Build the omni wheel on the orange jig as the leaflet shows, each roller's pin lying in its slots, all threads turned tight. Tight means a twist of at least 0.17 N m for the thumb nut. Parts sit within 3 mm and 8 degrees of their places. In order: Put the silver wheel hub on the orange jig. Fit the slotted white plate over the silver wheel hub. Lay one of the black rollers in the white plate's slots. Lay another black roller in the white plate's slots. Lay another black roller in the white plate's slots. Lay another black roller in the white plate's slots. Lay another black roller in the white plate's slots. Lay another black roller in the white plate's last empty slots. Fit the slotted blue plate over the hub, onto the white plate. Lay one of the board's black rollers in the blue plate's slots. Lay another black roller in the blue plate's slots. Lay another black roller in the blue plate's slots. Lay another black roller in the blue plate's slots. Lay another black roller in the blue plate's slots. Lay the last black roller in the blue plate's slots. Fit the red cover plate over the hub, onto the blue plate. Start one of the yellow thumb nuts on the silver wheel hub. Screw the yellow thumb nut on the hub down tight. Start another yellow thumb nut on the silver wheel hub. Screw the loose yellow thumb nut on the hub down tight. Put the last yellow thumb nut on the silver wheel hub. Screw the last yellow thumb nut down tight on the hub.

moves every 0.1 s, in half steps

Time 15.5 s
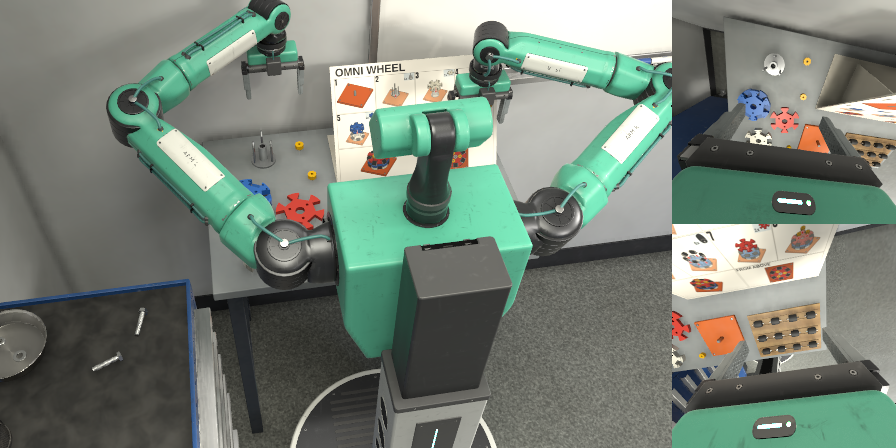C549 R581778567500600499598500518110e671736546 L465774587500600500598500517110e406730516

R501498498 L501498498
B497497500
B490489500
B481477500
B472467500
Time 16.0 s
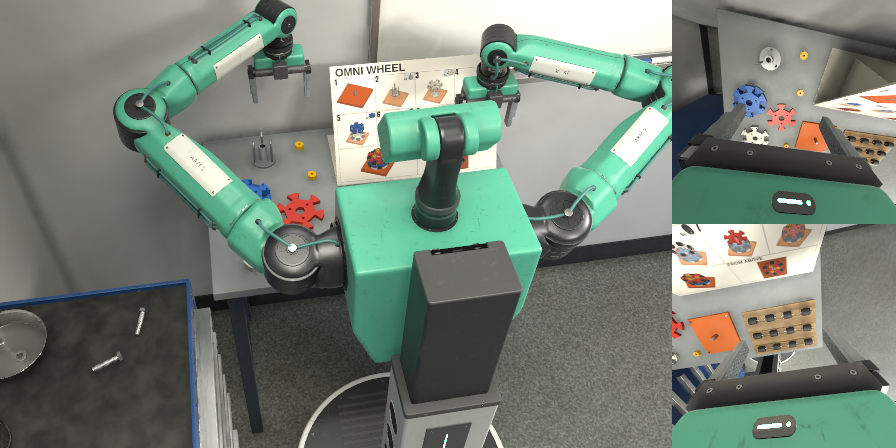C549 R587778563501600499598500518110e676736542 L471774583501600500598500518110e411730513

R511498494 B465460500
L506496496 B461455500
B460453501
B462455501
B466461500
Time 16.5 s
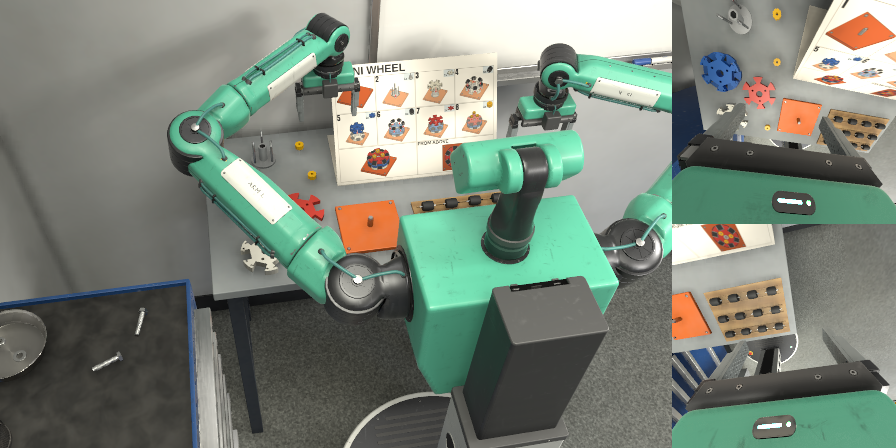C549 R612778548500600499598500518110e702736527 L496773568500600500598500518110e437730497

B473468500
B481478500
B491489500
hold
hold
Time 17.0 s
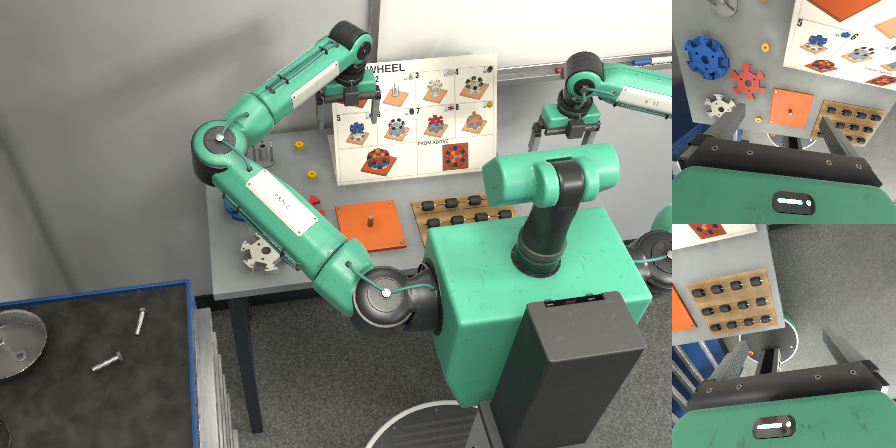C549 R623778542500600499598500518110e713736521 L507774562500600500598500518110e448730491

hold
hold
L482500508500500500460
L454510525500502500460
R496500500 L429530539500502500460
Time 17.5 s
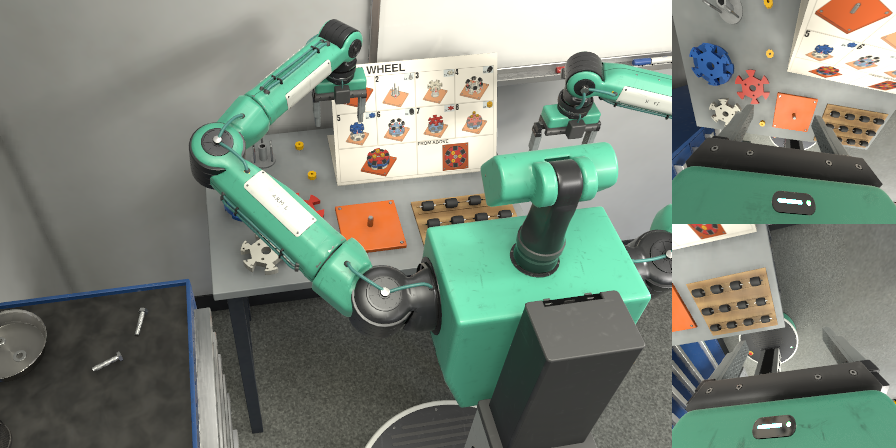C549 R623778542500600499598500518110e713736521 L501775565500600500599500517076e447732491

L418546545500502500479
L415554546502502501500
L417556547502502501500e496530505
L420558546502502501500e501526509
L420560546502502501500e505528515
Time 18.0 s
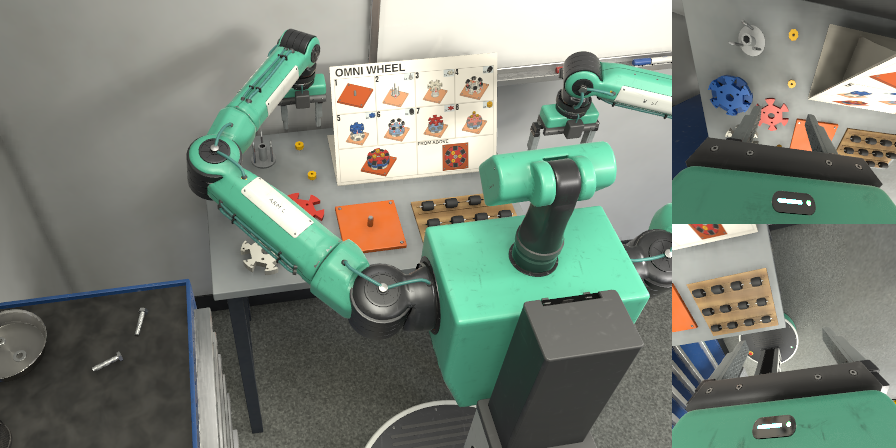C549 R623778542500600499598500518110e713736521 L479790578500600500599500515066e445739491

L420562546502502501500
L420562546502502501500
L422564545502504501500
L427564542
L442560533
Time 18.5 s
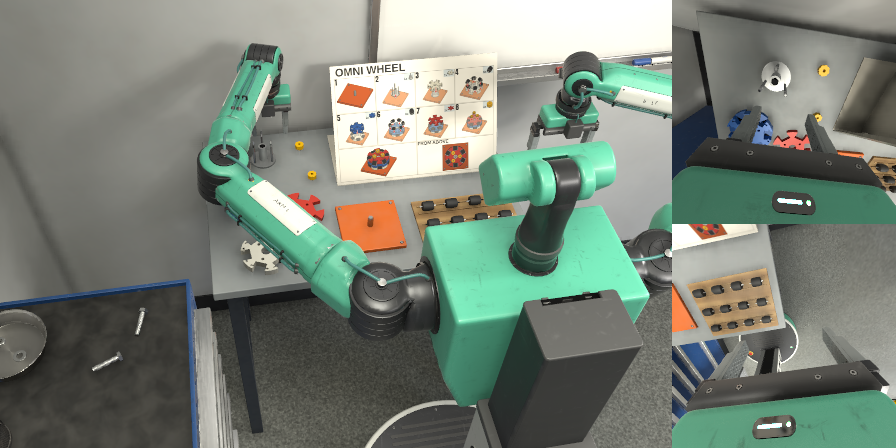C549 R623778542500600499598500518110e713736521 L458808590501600500599499513066e448749496

L458552524501502503500
L478532513
hold
hold
hold
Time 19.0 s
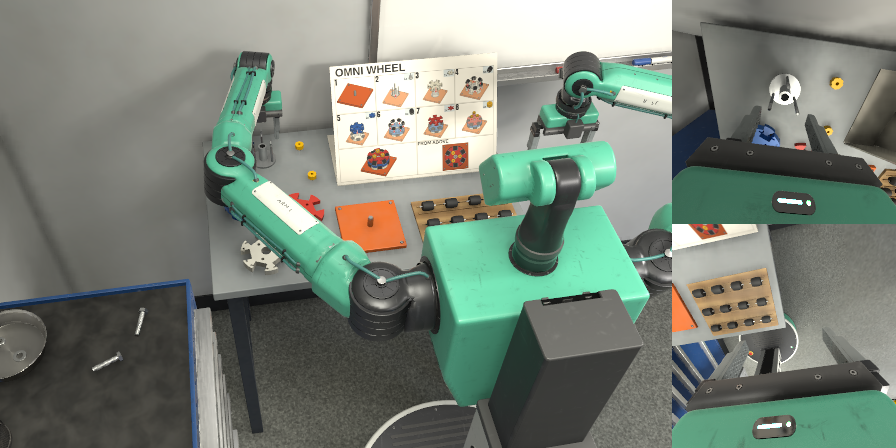C549 R623778542500600499598500518110e713736521 L454814592500600500599500512066e450753499

hold
hold
hold
L503496497
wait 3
L499500497
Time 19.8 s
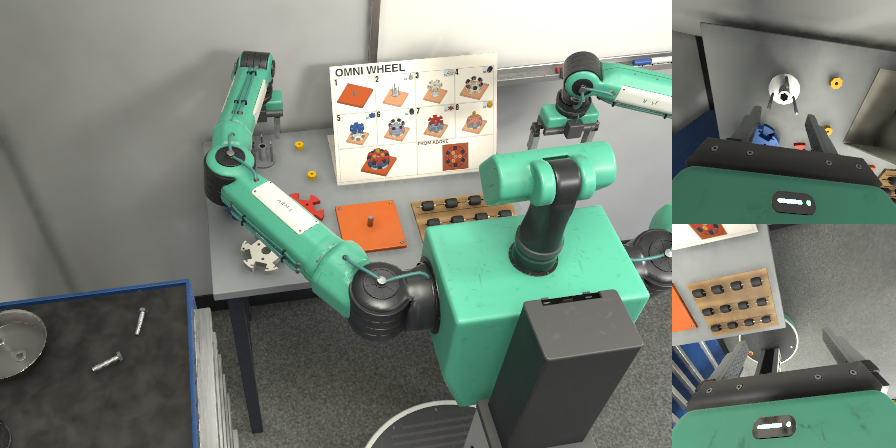C549 R623778542500600499598500518110e713736521 L454813592500600500599500512066e450753499

L496506499
L496520499e508506507
L499532497
L501536498
L501534498
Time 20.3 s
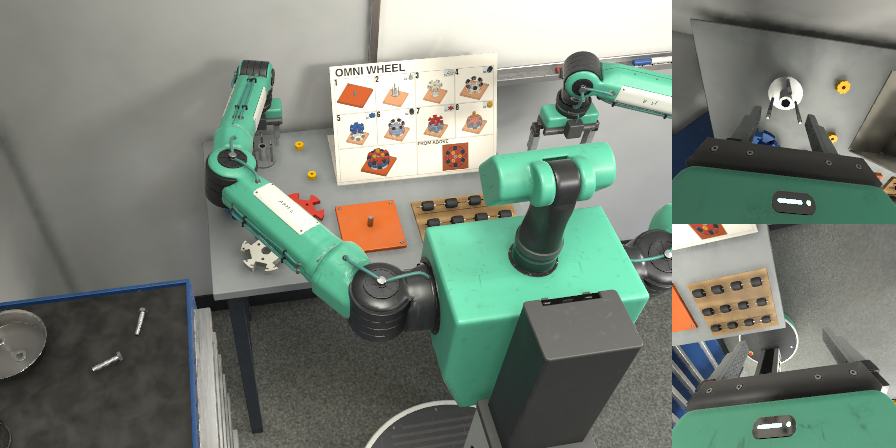C549 R623778542500600499598500518110e713736521 L454821593500600500599500512066e451755500

L501530498
L501524498
L501514498
hold
hold
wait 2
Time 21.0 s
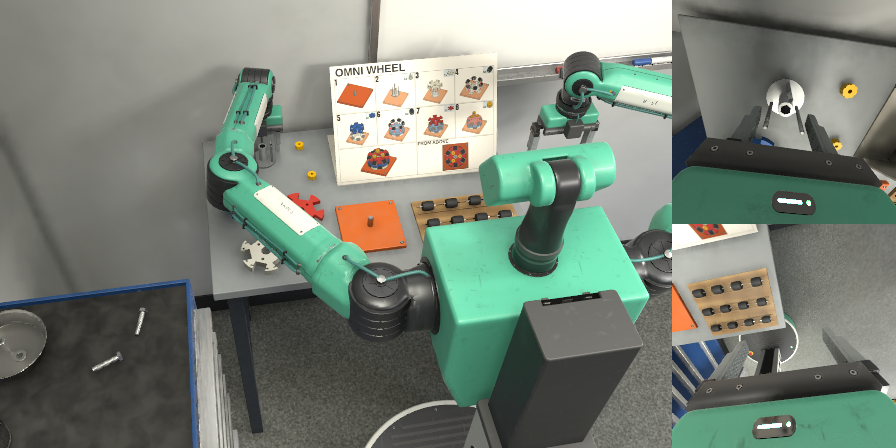C549 R623778542500600499598500518110e713736521 L454825593500600500599500512066e451758500

hold
L500496496
hold
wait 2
L501498498501500498471
hold
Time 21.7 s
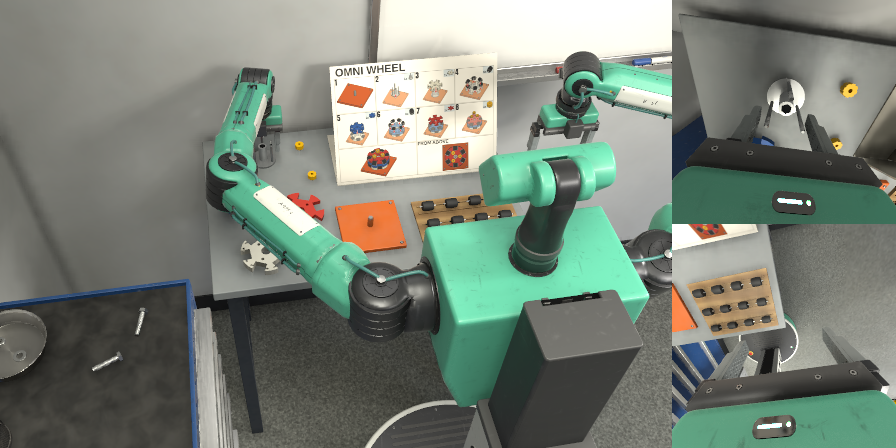C549 R623778542500600499598500518110e713736521 L454825592500600500599500512057e451758500

hold
hold
L507488492500498500500
L517472483500494500500
L539460466500490500500
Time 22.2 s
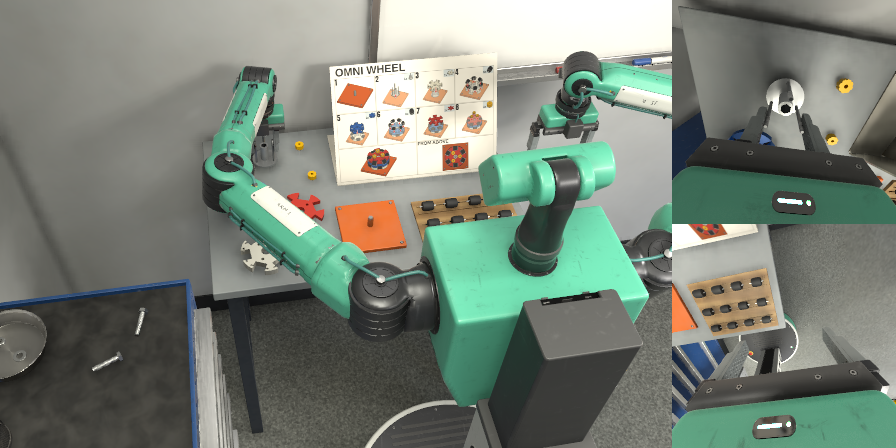C549 R623778542500600499598500518110e713736521 L455823591500600500599500514050e449757498

L562460445500486500500e471474469
L580470433500482500500e471474465
L586476429500480500500e476480469
L587484427498480499500e481488473
L586482429499482497500e484488476
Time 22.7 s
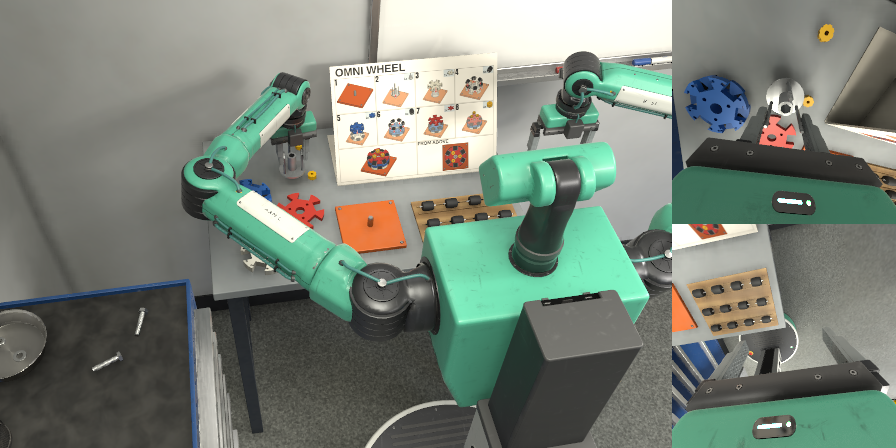C549 R623778542500600499598500518110e713736521 L475816575499600501596501530050e441751488

L587484427499482497500e488492482
L587484427500480500500e494488489
L587486427500480500500
L587486427498480499500
L587488427499480497500
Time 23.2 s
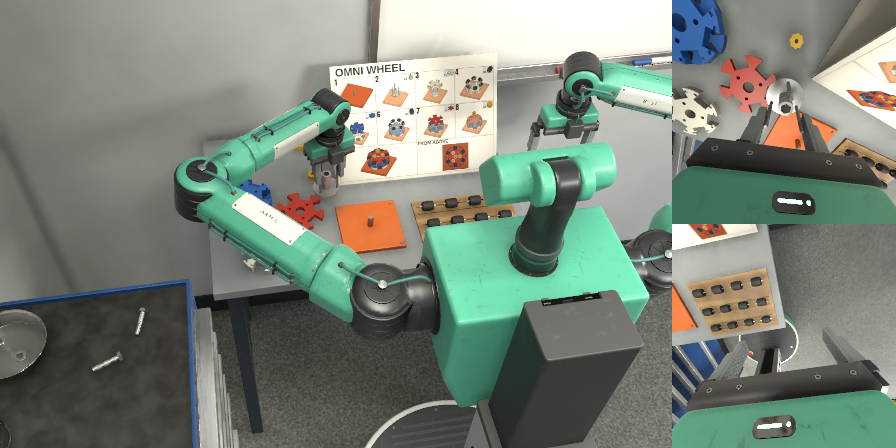C549 R623778542500600499598500518110e713736521 L500812555499600500588500548050e439748485

L587490427499482497500
L587492427498482499500e511486515
L587494427498480499500
L580500433500482500500
L567510445500486500500
